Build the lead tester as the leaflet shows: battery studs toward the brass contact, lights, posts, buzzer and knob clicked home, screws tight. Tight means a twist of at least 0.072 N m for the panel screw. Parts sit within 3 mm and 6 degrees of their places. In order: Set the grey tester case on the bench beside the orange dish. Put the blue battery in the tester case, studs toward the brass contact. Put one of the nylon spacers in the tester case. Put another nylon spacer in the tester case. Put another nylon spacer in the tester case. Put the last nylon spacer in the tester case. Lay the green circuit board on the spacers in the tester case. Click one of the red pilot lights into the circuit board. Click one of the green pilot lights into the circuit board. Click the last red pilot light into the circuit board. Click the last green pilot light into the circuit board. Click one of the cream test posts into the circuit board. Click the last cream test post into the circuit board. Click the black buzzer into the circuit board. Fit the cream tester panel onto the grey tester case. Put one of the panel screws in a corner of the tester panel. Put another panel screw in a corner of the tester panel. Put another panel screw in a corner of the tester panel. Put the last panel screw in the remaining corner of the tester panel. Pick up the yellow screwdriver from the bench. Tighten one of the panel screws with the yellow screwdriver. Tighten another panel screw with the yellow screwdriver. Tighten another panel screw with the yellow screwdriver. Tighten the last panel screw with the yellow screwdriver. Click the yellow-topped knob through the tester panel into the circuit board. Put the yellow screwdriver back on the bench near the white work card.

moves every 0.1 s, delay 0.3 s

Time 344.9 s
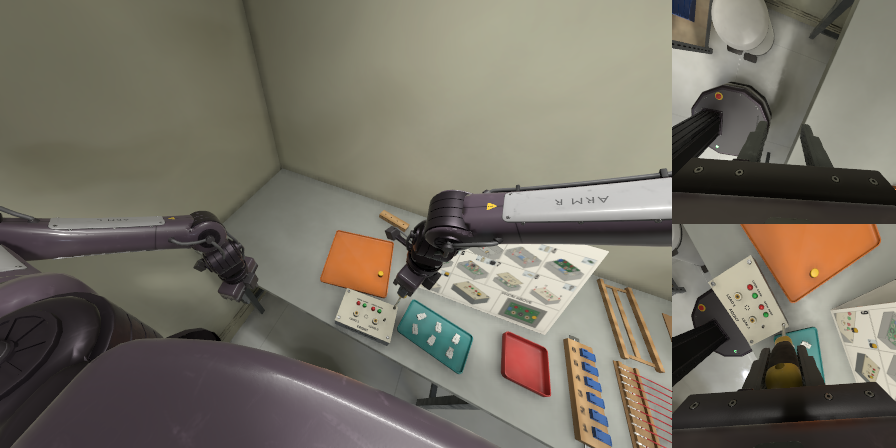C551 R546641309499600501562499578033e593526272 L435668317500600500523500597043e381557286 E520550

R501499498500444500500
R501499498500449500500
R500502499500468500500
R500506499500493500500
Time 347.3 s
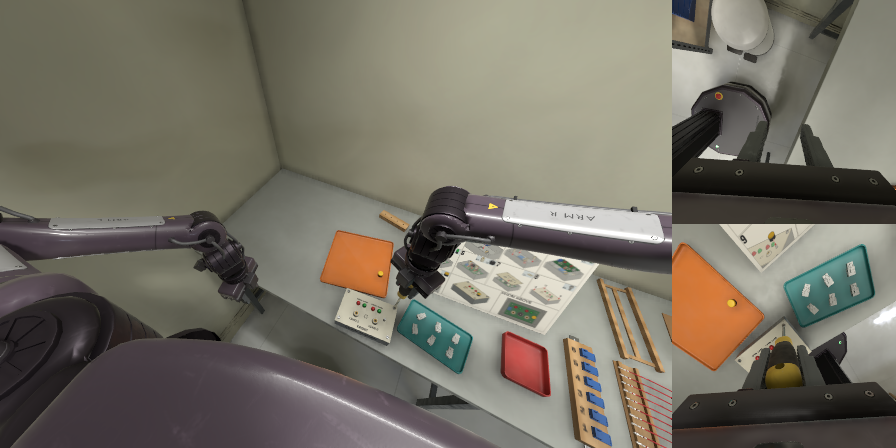C551 R545643309501600500546499411033e601545272 L435668317500600500523500597043e381557286 E520550

R501501499500557501500e500500500
R500501499501553500500
R500501499501532500500
R501501499500511501500
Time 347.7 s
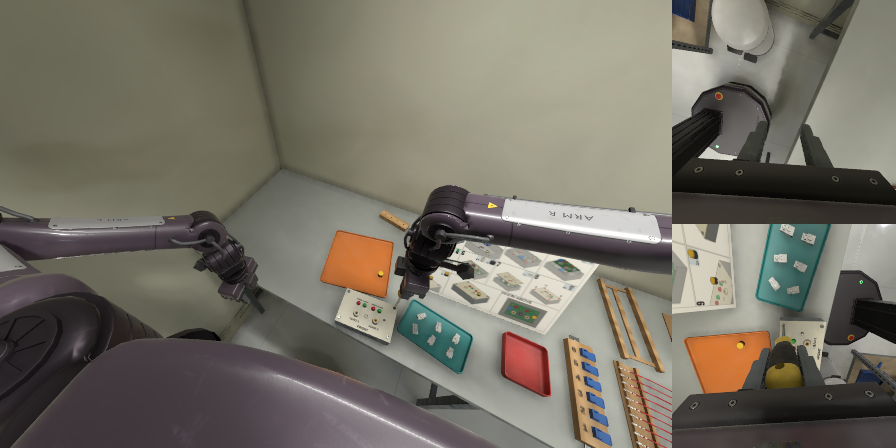C551 R546643309501600499463499407033e601545272 L435668317500600500523500597043e381557286 E520550

hold
hold
R500498499e498495501
R500495499501496500500e496486501
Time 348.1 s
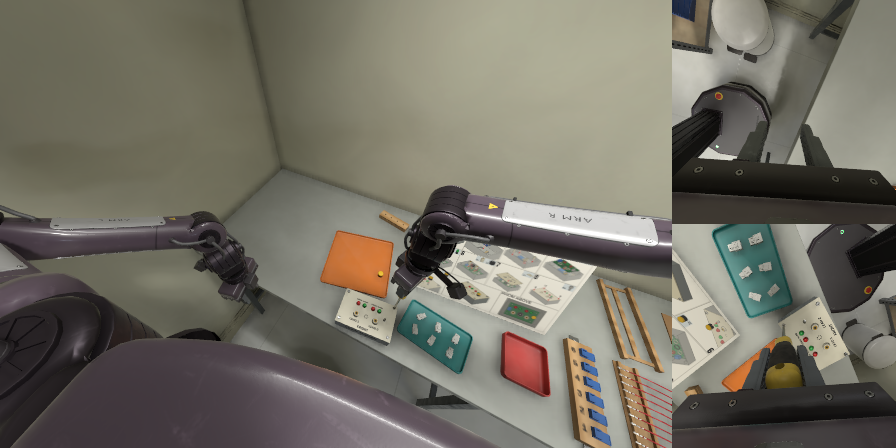C551 R546643310500600499423499437033e602548272 L435668317500600500523500597043e381557286 E520550

R500494499501476500500e493480502
R500496498501455500500e493482502
R501498498500447500500
R501499499500445500500
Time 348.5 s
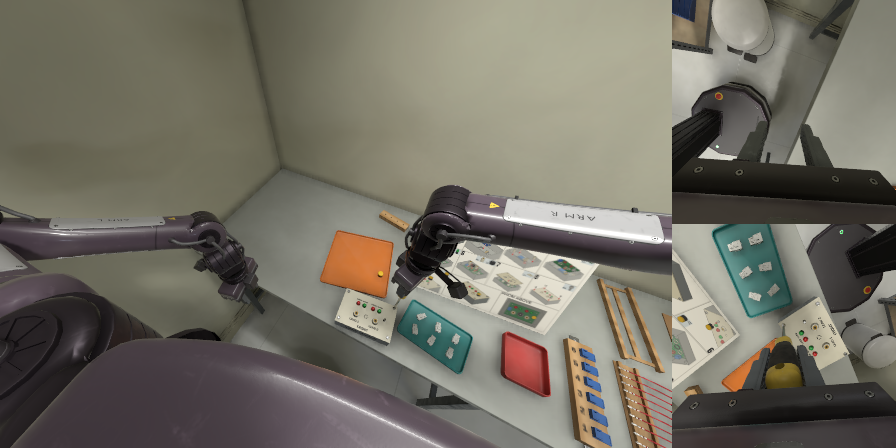C551 R545642309500600499424499435033e601544271 L435668317500600500523500597043e381557286 E520550

R501499499501445500500
R501499499501445500500
R501499499500445500500
R500499498500445500500
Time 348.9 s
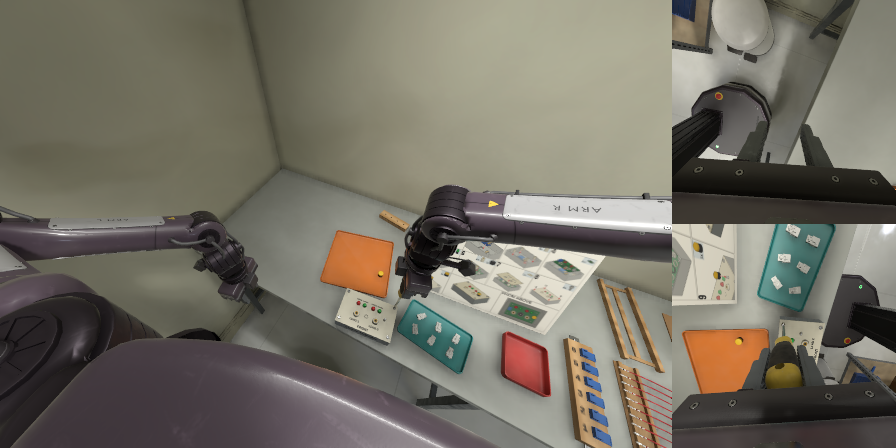C551 R545641309501600499490499400033e599538272 L435668317500600500523500597043e381557286 E520550

R501500498501445500500e492486501
R501500499501444500500
R500499499500444500500
R500499499500445500500
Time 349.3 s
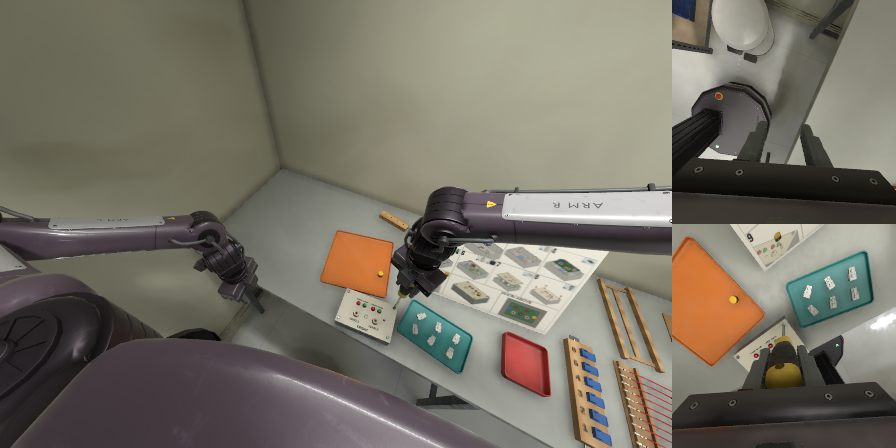C551 R546641309501600500568499427033e597533272 L435668317500600500523500597043e381557286 E520550

R501499499501445500500
R501499498500445501500e499497499
R500499498500444500500e501501500
R501499499501444500500e502503500
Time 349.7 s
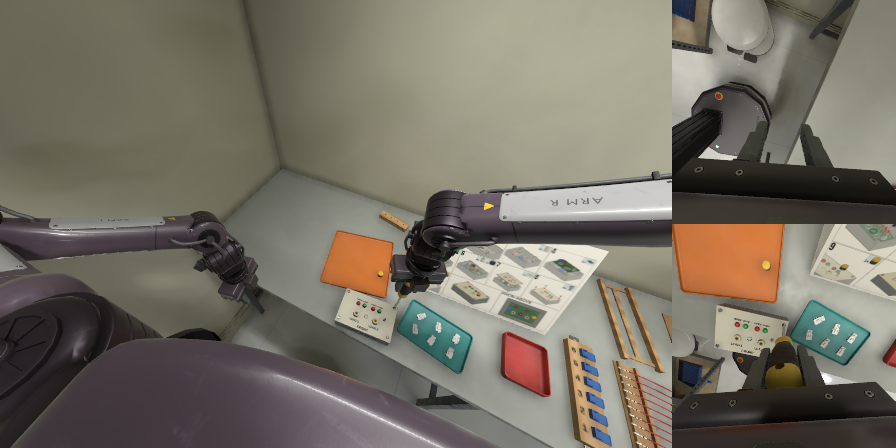C551 R545642310501600501600499504033e593527273 L435668317500600500523500597043e381557286 E520550

R501499499500445500500e502502500
R501499498500445500500e499501501
R500499499500445500500e500502501
R500499499500445500500e499500501
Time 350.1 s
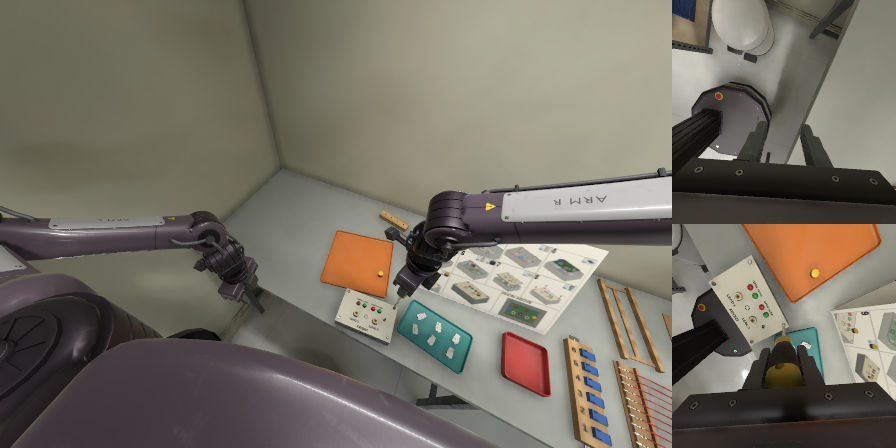C551 R545642310500600501562499579033e593526272 L435668317500600500523500597043e381557286 E520550

R500499498500444500500e500502501
R501500498501448500500
R501503499500468500500
R500505499500493500500
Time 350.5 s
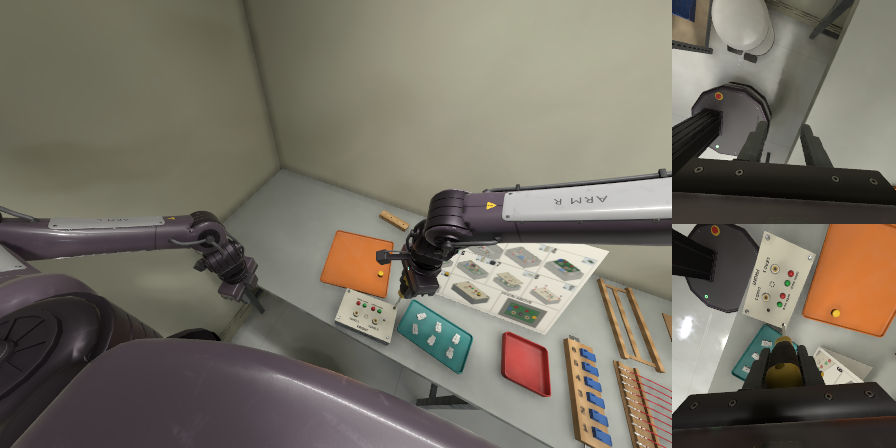C551 R545641309499600500482500598033e593526272 L435668317500600500523500597043e381557286 E520550

R500504499500522500500
R501501499500545500500
R501501499500554501500
R501501498500556501500
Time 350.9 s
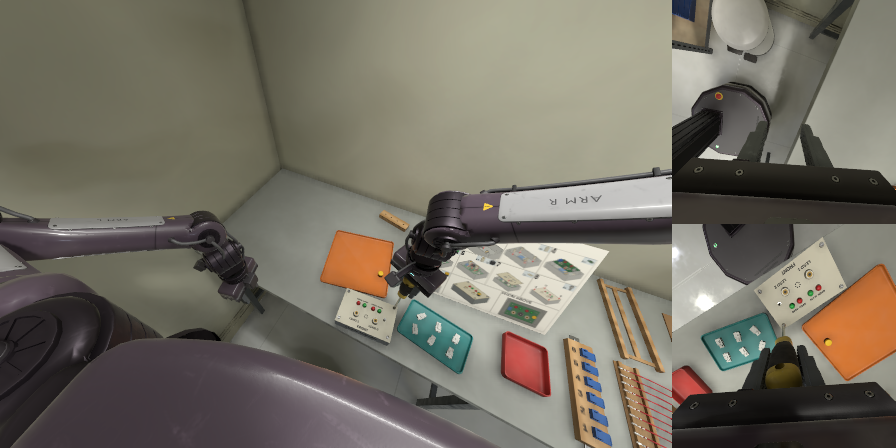C551 R545643309499600500439500579033e592526273 L435668317500600500523500597043e381557286 E520550

R501501498500557501500
R500501498500557500500
R500501499500556500500e506514500
R500501499500556500500
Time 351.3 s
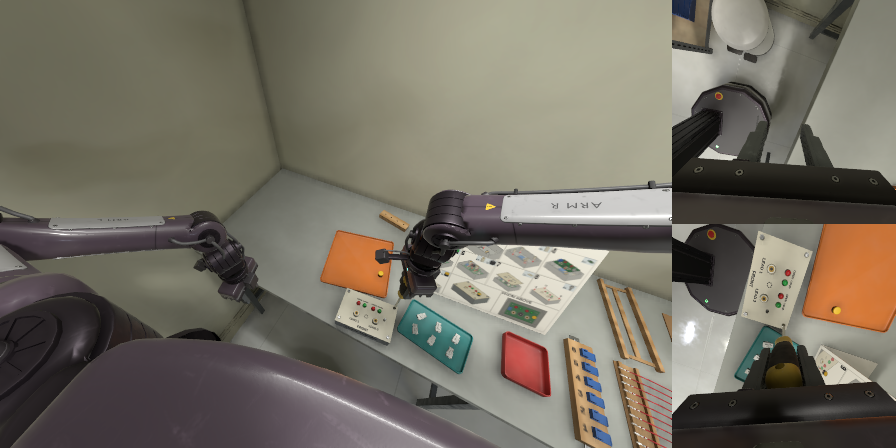C551 R545643310499600500520500598033e598534272 L435668317500600500523500597043e381557286 E520550

R501501499500556501500
R501501498501556501500e504510499
R501501498500557501500
R500501499500557500500e501510501
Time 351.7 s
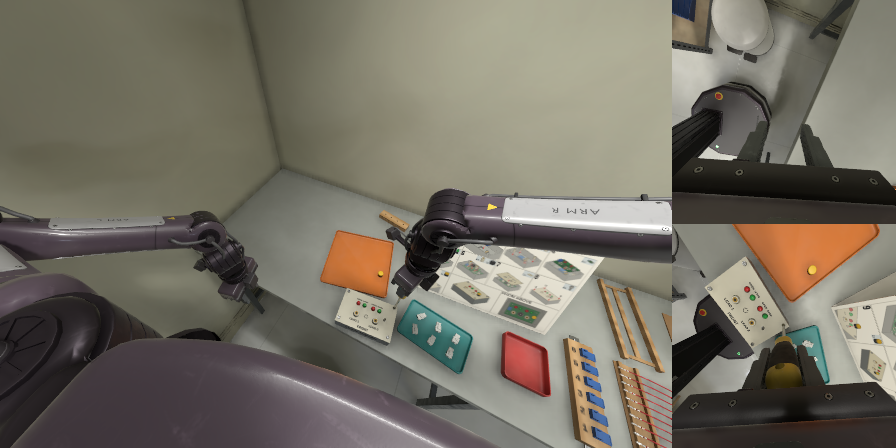C551 R545643310501600500582499558033e599539272 L435668317500600500523500597043e381557286 E520550

R500501499500556500500
R500501499500556500500
R501501499500556501500e501504500
R501501498501556501500e500500500
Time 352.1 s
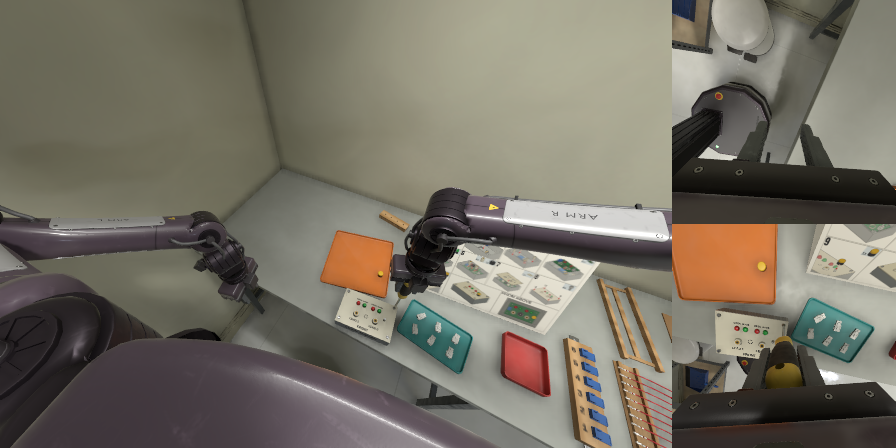C551 R545643310501600501597499476033e601543272 L435668317500600500523500597043e381557286 E520550

R500501498501556500500e498498501
R500501499500556500500e499501501
R500501499500556500500e499502501
R500501499500556500500e499500501
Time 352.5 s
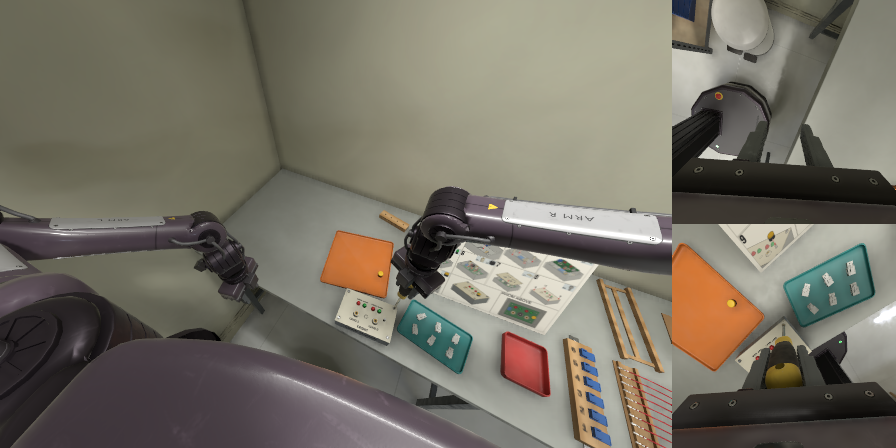C551 R546643309501600500536500407033e601545272 L435668317500600500523500597043e381557286 E520550

R501501499500556501500e500503500
R501501499500552501500e500500500
R501501499501532500500
hold
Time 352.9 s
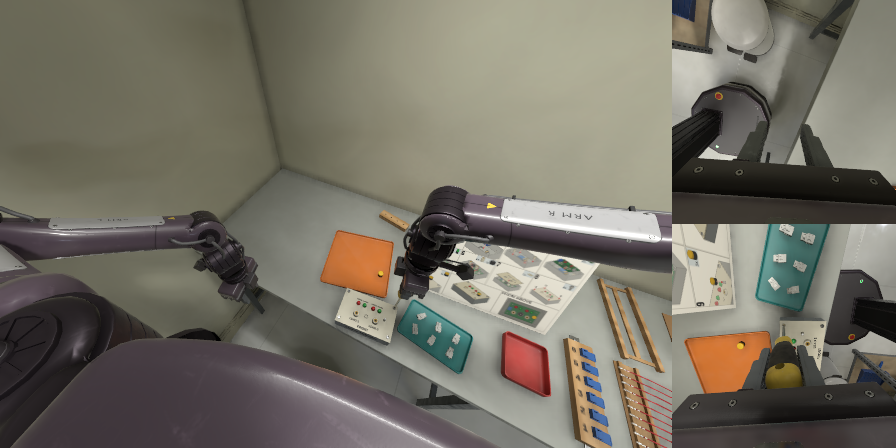C551 R546643309501600499452499412033e601545272 L435668317500600500523500597043e381556286 E520550

hold
hold
R501498499500500501500
R501495499500496501500
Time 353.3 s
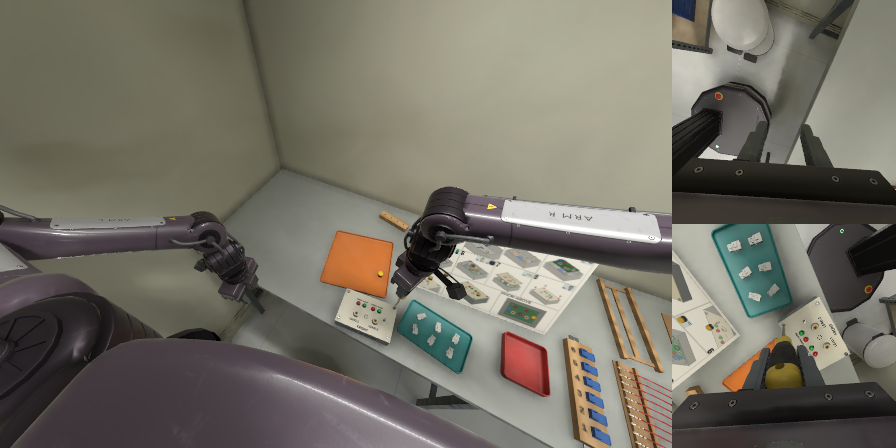C551 R546643309500600499423500437033e601545272 L435668317500600500523500597043e381557286 E520550

R500494499501476500500e496489501
R500497498501455500500e494486502
R500498498500446500500
R501499499500445500500
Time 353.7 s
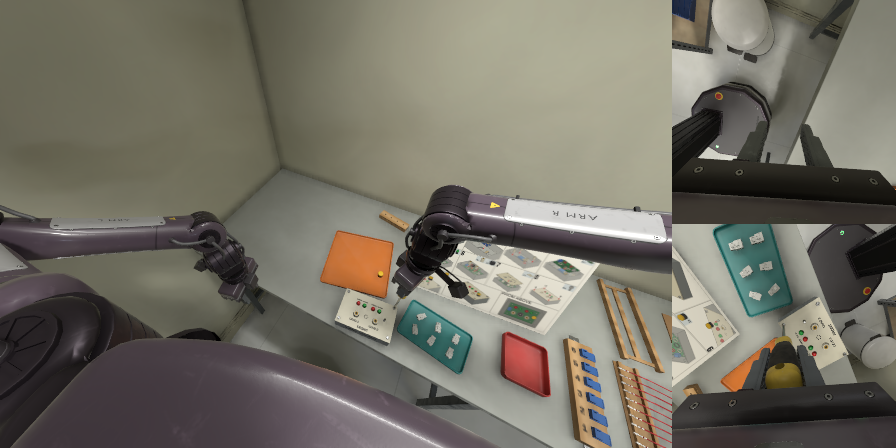C551 R545642309500600499428499431033e602545271 L435668317500600500523500597043e381557286 E520550

R501499499501445500500e493486502
R501499499501445500500
R501499499501445500500
R500499498500444500500e491486502
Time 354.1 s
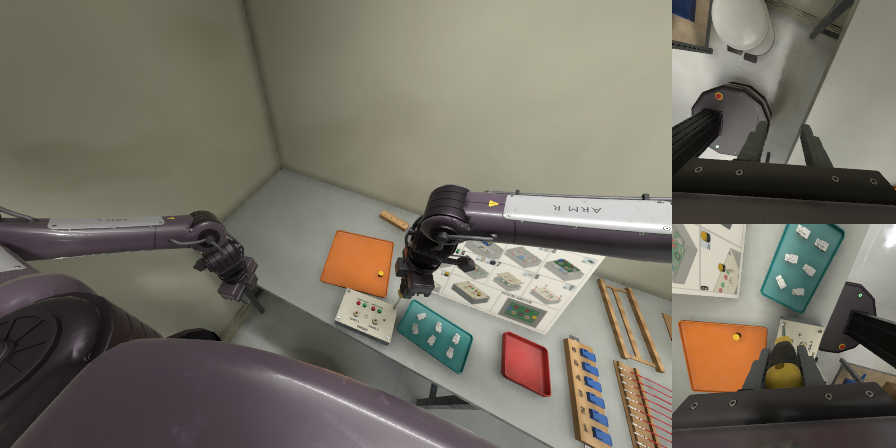C551 R546642309500600499501499400033e600539272 L435668317500600500523500597043e381557286 E520550

R500499498500444500500
R500499499501445500500
R501500499501445500500e489485501
R501499499500445500500
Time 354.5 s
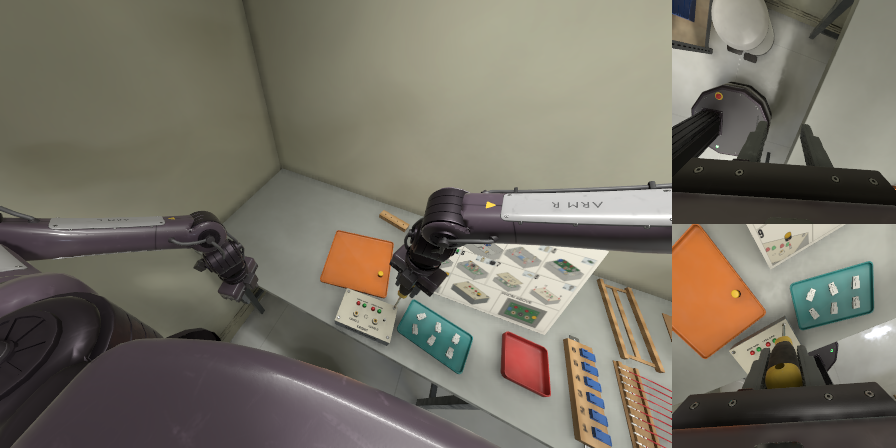C551 R545642310501600500576499435033e596533272 L435668317500600500523500597043e381557286 E520550

R501499498500445500500e497496500
R500499498500444501500e504504499
R501499498500444501500e501502500
R501499499501445500500e502502500
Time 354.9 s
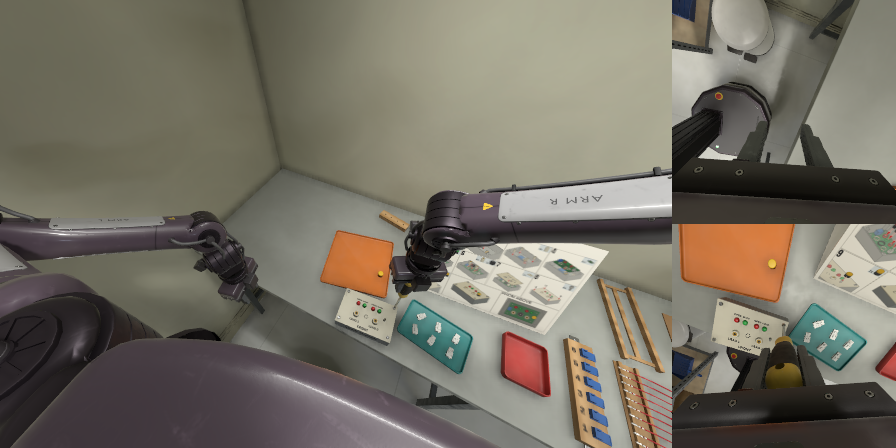C551 R545642310501600501599499515033e592526273 L435668317500600500523500597043e381557286 E520550

R500499499501445500500e500501501
R500500498500445500500e500502501
R500499499500445500500e500502501
R501499499500444500500e499501501
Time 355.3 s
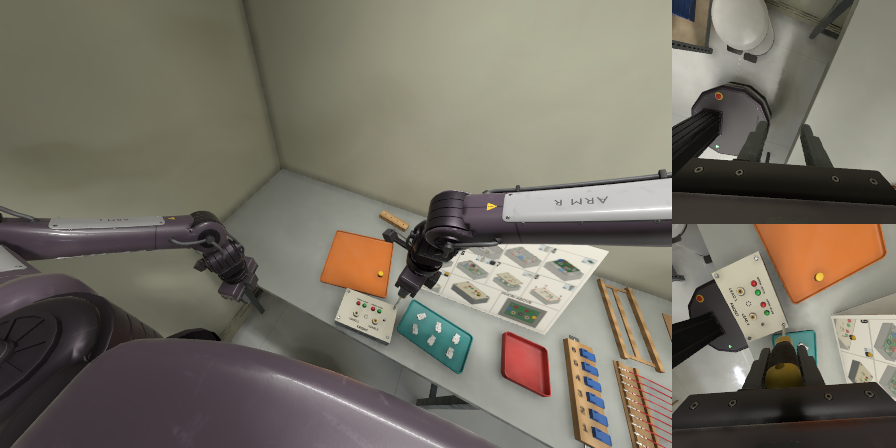C551 R546642309499600501554499584033e593527272 L435668317500600500523500597043e381557286 E520550

R501499499500444500500
R500500498500449500500
R500503498500469500500
R501505498500493500500
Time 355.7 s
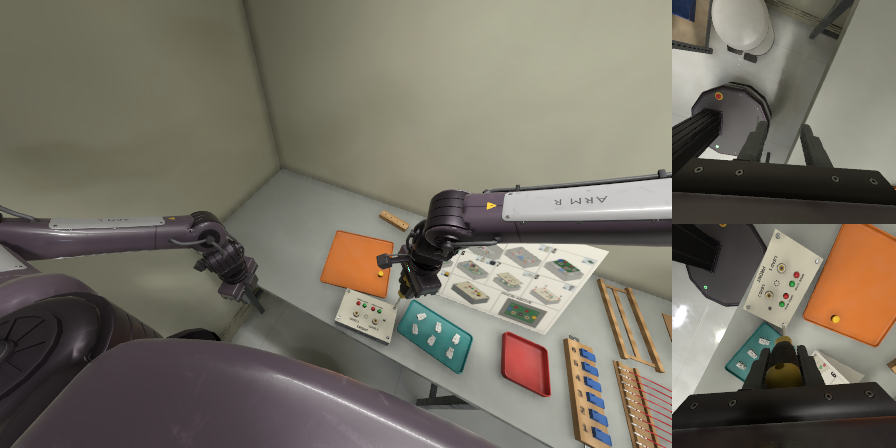C551 R546642309499600500471500596033e593527272 L435668317500600500523500597043e381557286 E520550

R501504499501522500500
R501502499500545501500
R501501499500554501500
R501501499500556500500
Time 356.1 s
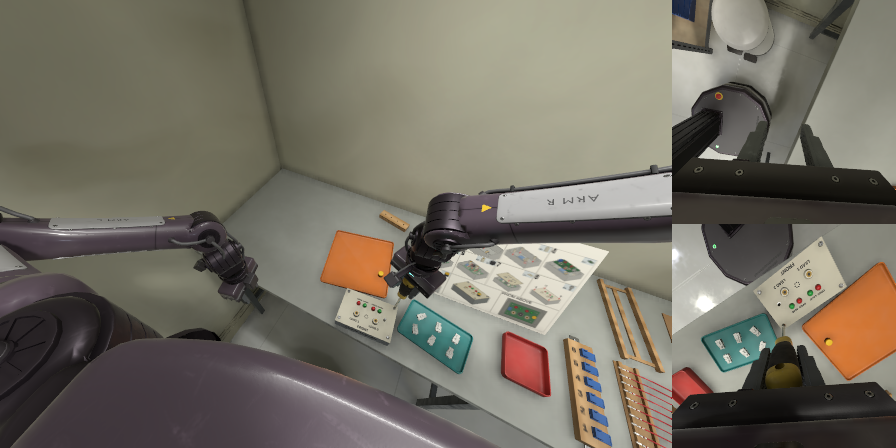C551 R546643309499600500443500582033e591525273 L435668317500600500523500597043e382557286 E520550

R500501499500556500500
R501501499500556500500e507515500
R501501499500556501500
R501501498500557501500
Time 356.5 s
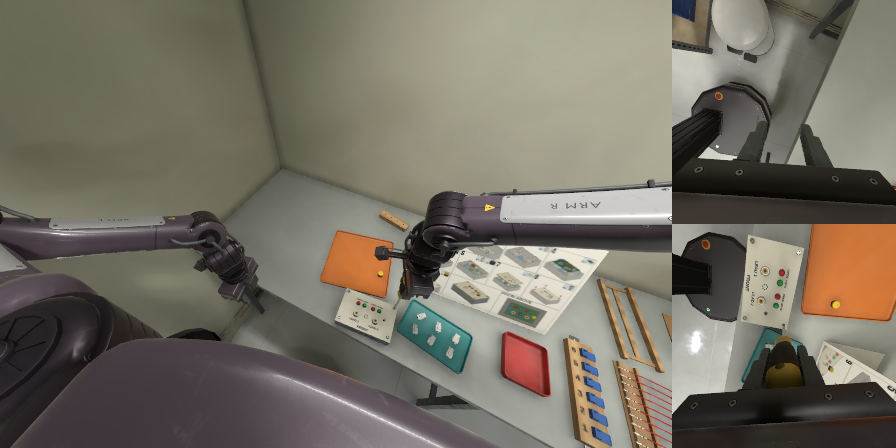C551 R545643310500600500520500598033e595531273 L435668317500600500523500597043e381557286 E520550

R500501498500557500500e506515500
R500501499500556500500
R501501499500556500500e503508500
R501501499500556501500
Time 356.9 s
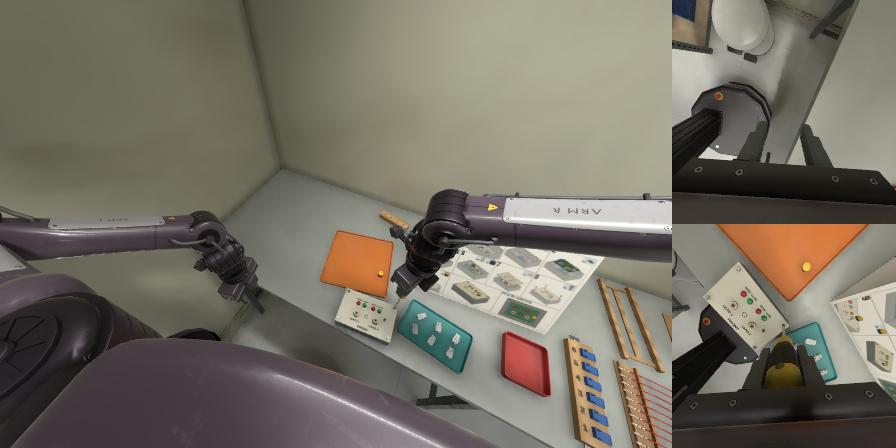C551 R546643310500600501587499549033e599537272 L435668317500600500523500597043e381557286 E520550

R500501498500556500500e503511500
R500501498500557500500
R500501499500557500500
R501501499500556501500e499505501
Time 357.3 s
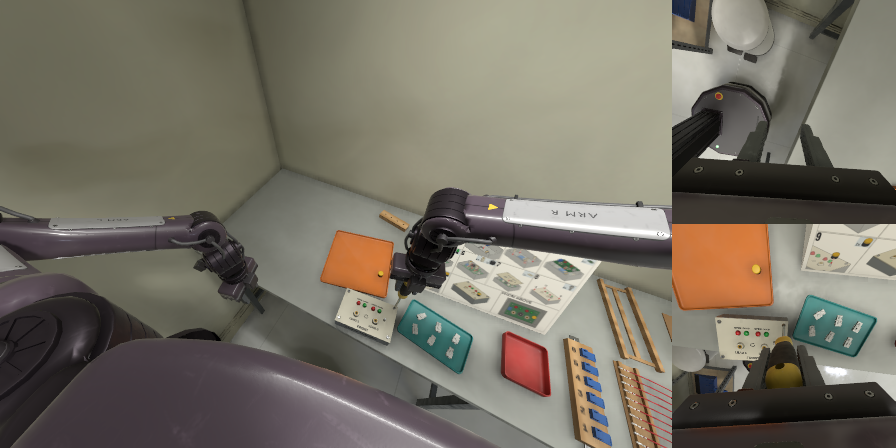C551 R546643310501600500594499466033e601542272 L435668317500600500523500597043e381557286 E520550

R501501498500556501500e500500500
R500501498500556500500e499499501
R500501499500556500500e499500501
R500501499500556500500e501504500
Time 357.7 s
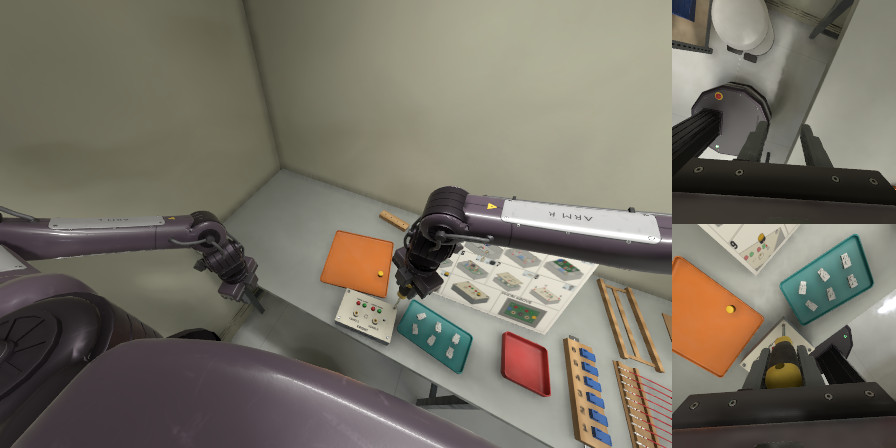C551 R546643310501600499536499407033e601546272 L435668317500600500523500597043e381557286 E520550

R500501499500556500500e501502500
R501501499500552500500e500503500
R501501499500533501500
hold
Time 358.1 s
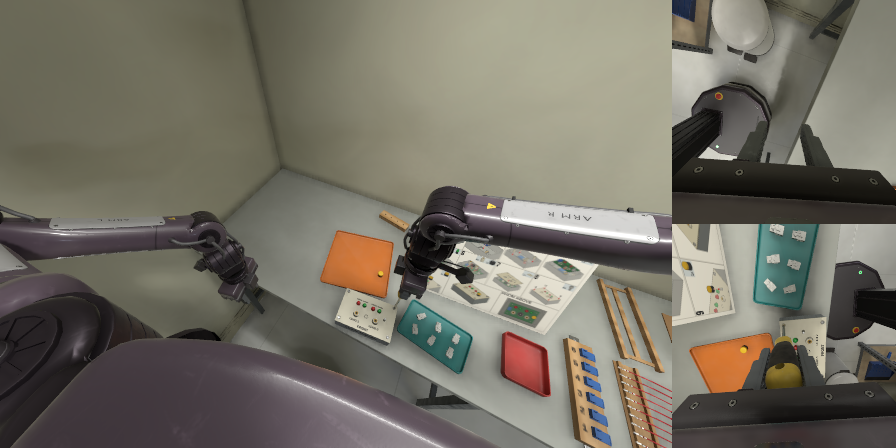C551 R546643309501600499444499417033e601546272 L435668317500600500523500597043e381557286 E520550

R500501498501502500500
hold
hold
R501498499
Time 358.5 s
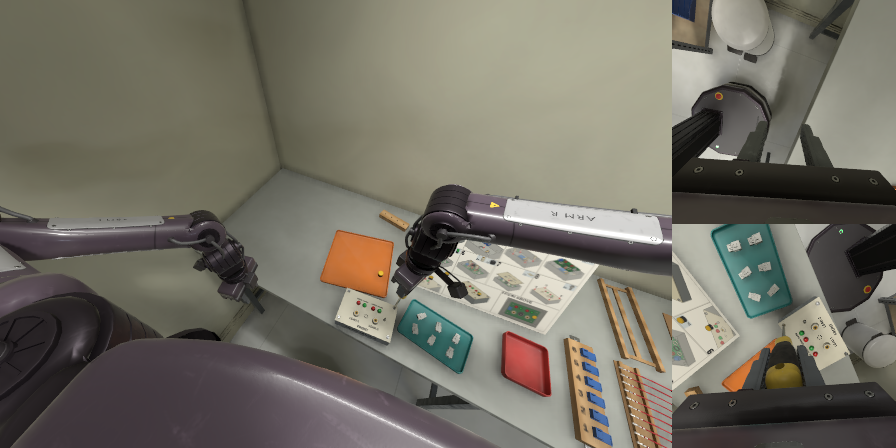C551 R546643310500600499423499437033e602546272 L435667317500600500523500597043e381557286 E520550

R501495499500496501500
R501494499500476500500e498491501
R500497498501455500500e494487503
R500499498501446500500
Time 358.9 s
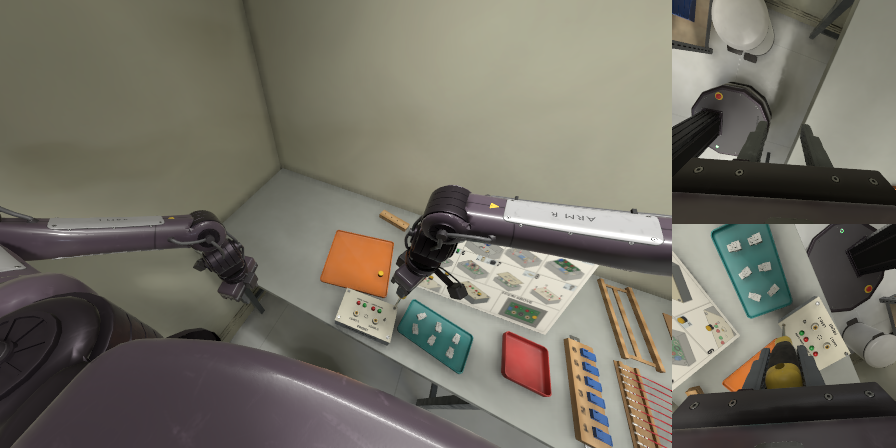C551 R546642309500600499423499436033e602546271 L435668317500600500523500597043e381557286 E520550

R500499499500445500500
R501499499500445500500e493485502
R501499499501445500500
R501499499501445500500
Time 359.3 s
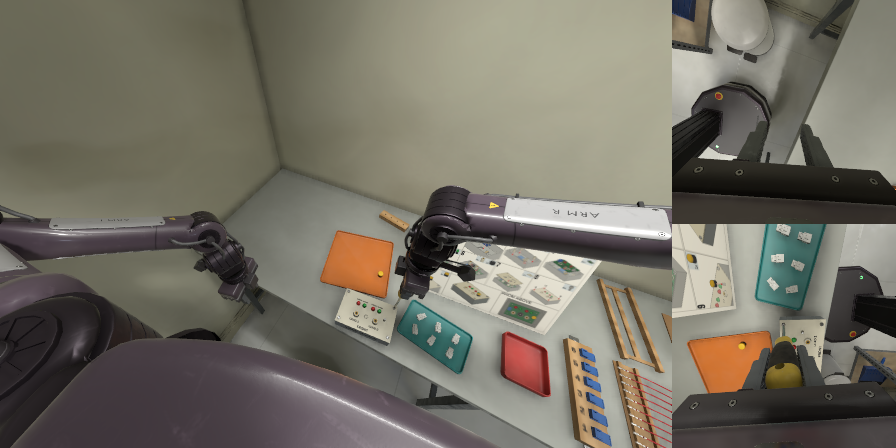C551 R546642309501600499480500402033e601542272 L435668317500600500523500597043e381557286 E520550

R501499499500444500500
R500499498500444500500e491485502
R500499498501445500500
R500499499501445500500
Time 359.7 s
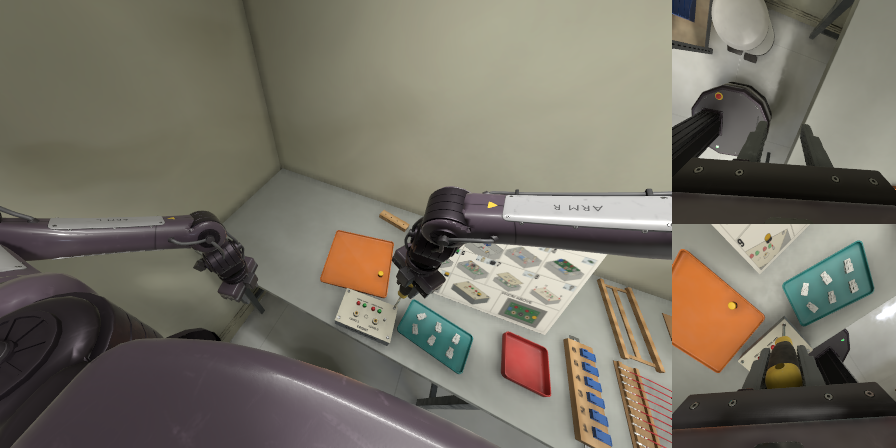C551 R546642309501600500560500420033e598536272 L435668317500600500523500597043e381557286 E520550

R501499499500445500500e490486501
R501499499500444500500
R500499499500444501500e496494500
R500499498500445501500e499498500
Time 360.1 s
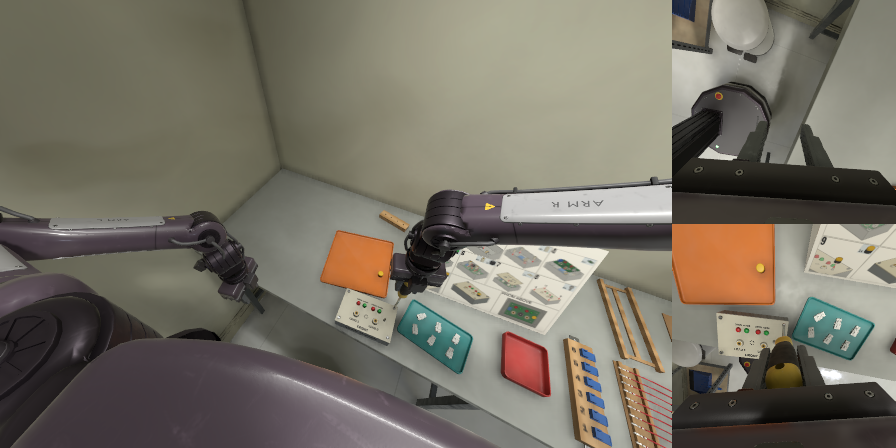C551 R545642309501600501600499493033e595530273 L435668317500600500523500597043e381557286 E520550

R501499498501445500500e500501500
R501499499501445500500e503505500
R501499499500445500500e501503501
R501499499500444500500e501503501
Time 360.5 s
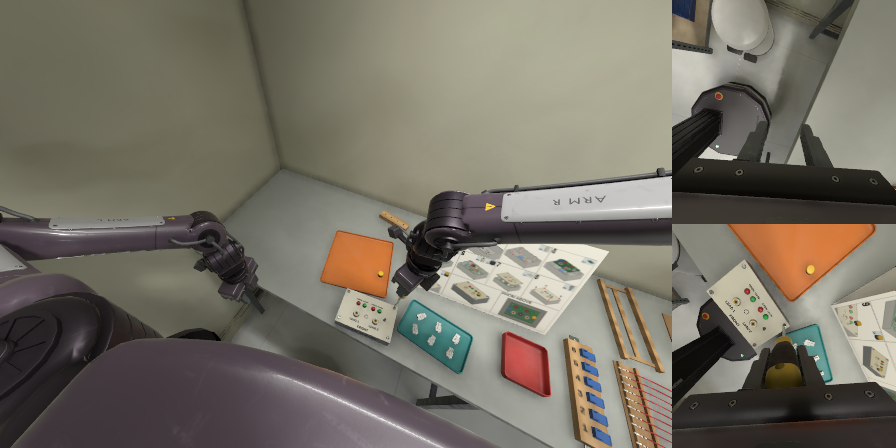C551 R545642309499600501562499578033e593526272 L435668317500600500523500597043e381557286 E520550

R500500498500444500500e498502502
R500500498500445500500e499501501
R500499499501449500500
R501503499500468500500
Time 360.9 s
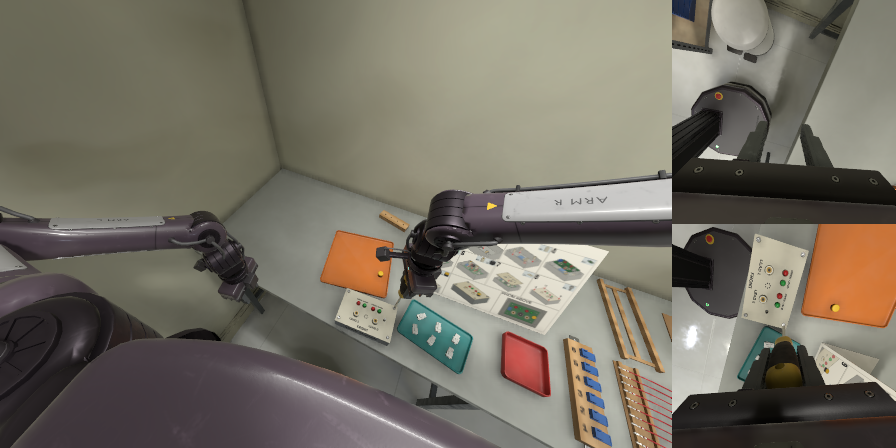C551 R546642309499600500492500600033e594527272 L435668317500600500523500597043e381557286 E520550

R501505498500493500500
R500504498500522500500
R500501499500545500500
R501501499500554501500
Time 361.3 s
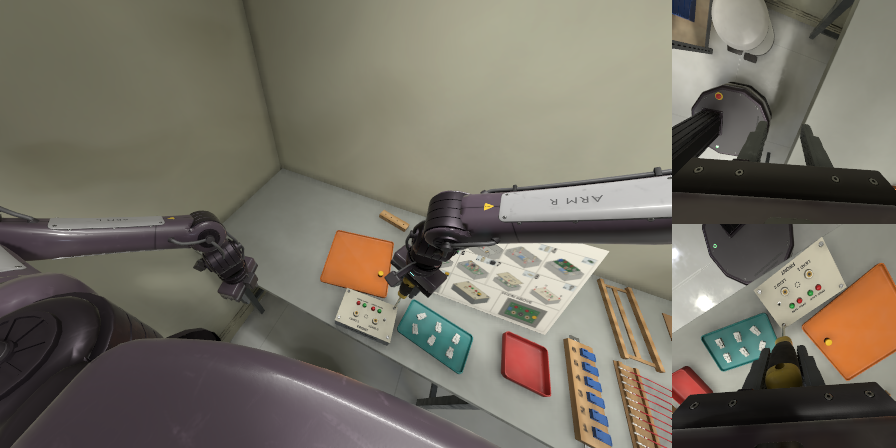C551 R546643309499600500438500578033e592526273 L435668317500600500523500597043e381557286 E520550

R501501499500556501500
R501501499500557501500
R501501499500557500500
R500501499500556500500e506514500
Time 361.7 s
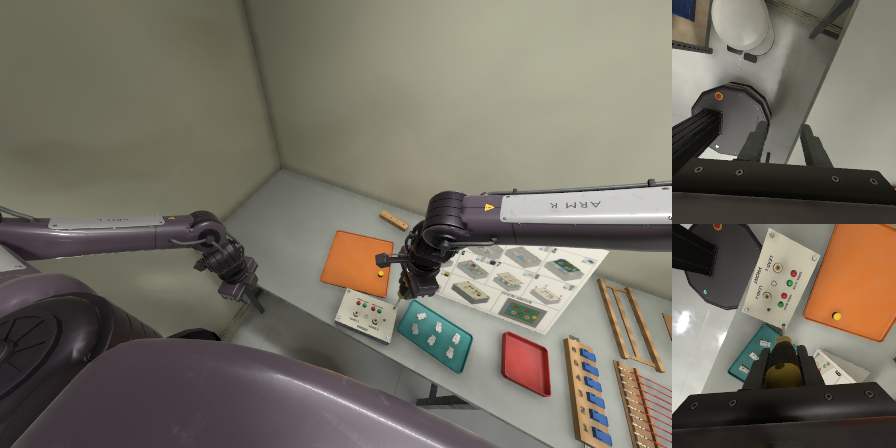C551 R545643310500600500509500600033e596533273 L435668317500600500523500597043e381557286 E520550

R500501498501556500500
R501501498501557500500
R501501499500557501500e502508500
R501501499500557501500
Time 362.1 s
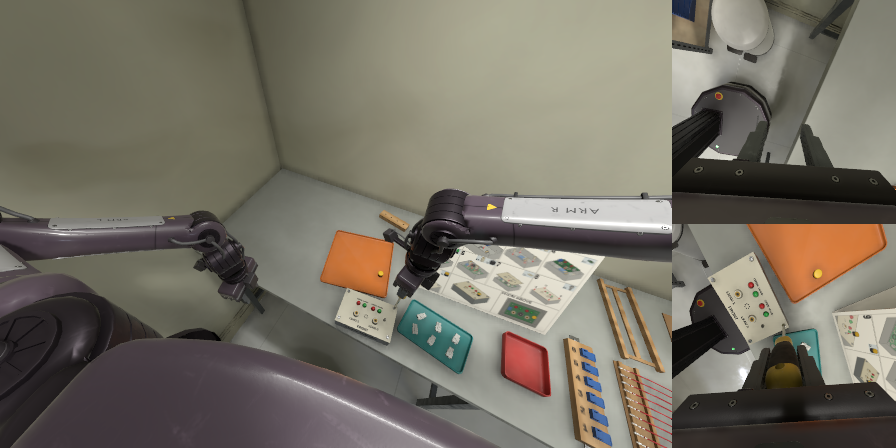C551 R545643310500600500574500567033e599537272 L435668317500600500523500597043e381557286 E520550

R500501499500556500500
R500501499500556500500
R501501499500557501500e503511499
R501501498501557501500e500501500
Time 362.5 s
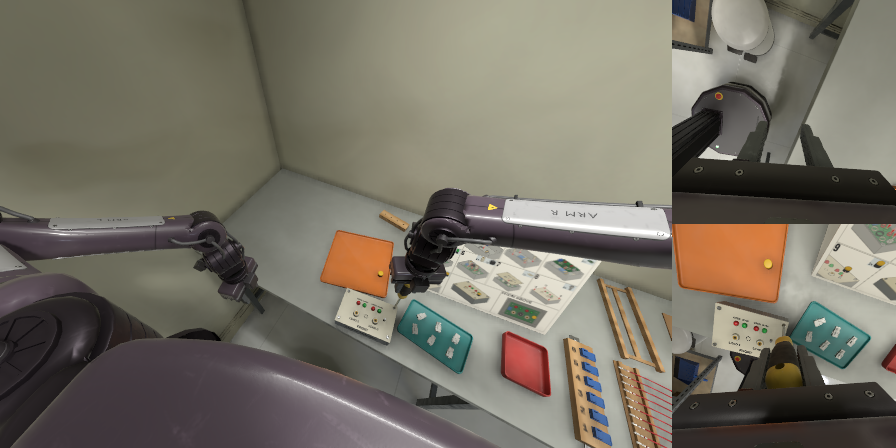C551 R546643310501600501599499487033e600542272 L435668317500600500523500597043e381557286 E520550

R500501498501556500500
R500501499500556500500e498502502
R501501499500556501500e498499501
R501501499500556501500e499499500
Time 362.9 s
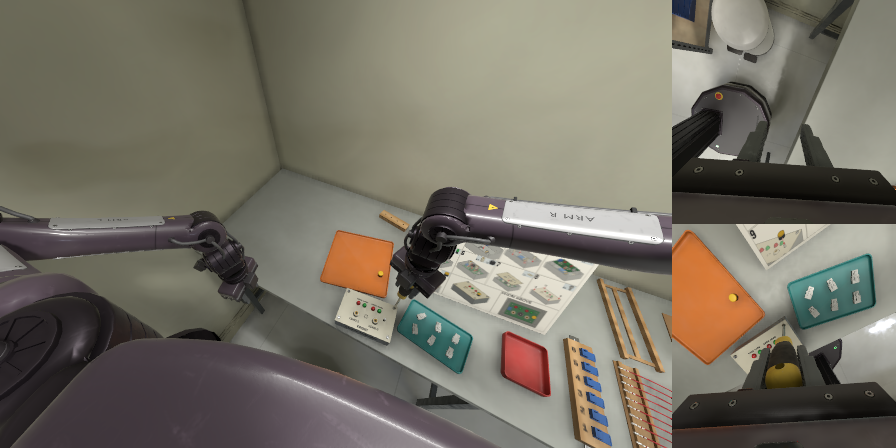C551 R546644309501600500555500416033e601545272 L435668317500600500523500597043e381557286 E520550

R500501499500556500500e499502501
R500501499500556500500e501505500
R501501499500552500500e500499500
R501501498500532501500
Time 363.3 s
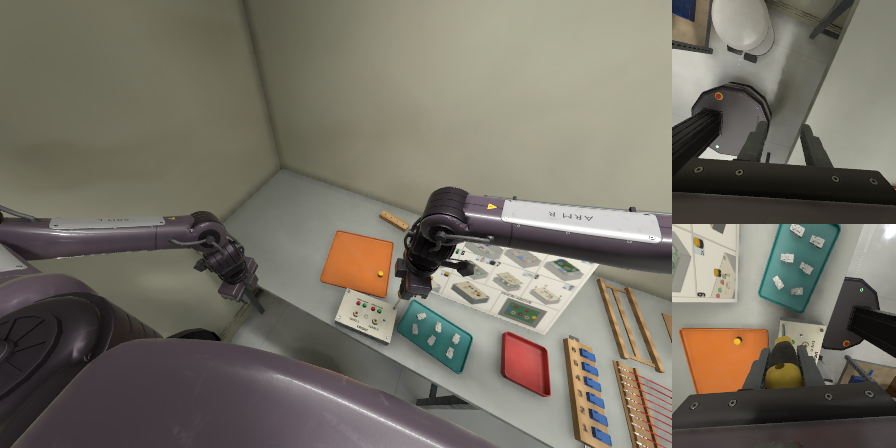C551 R546643310501600499473499404033e601545272 L435668317500600500523500597043e381557286 E520550

R500501498501511500500
hold
R501501499
R501501499500500501500
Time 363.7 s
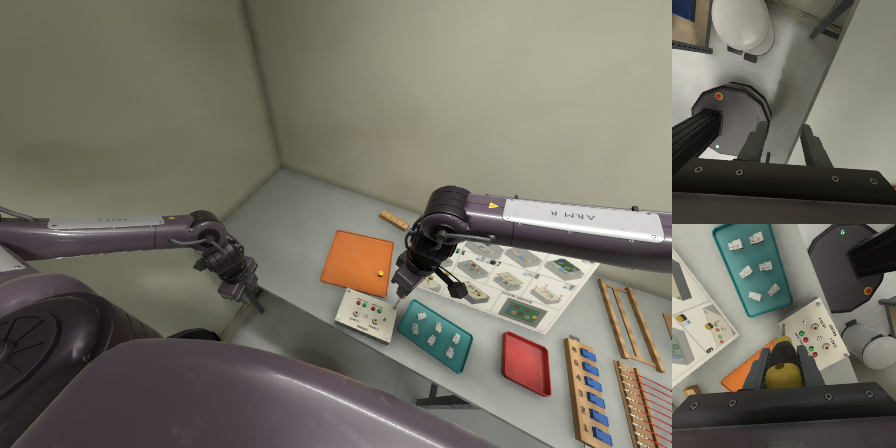C551 R545643309501600499423500437033e601545272 L435668317500600500523500597043e381557286 E520550

R501498499
R501495499500496500500e500495500
R500494499500476500500e496490502
R500497498500455500500e495487502
